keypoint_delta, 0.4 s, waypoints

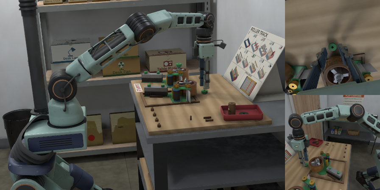R 250 544 1824, 0 100 0, 20 0 -98, 38. Base. Camera 614, -2 31 95, 100 5 0

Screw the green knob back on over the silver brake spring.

R500527500501499501501499501 B500500500
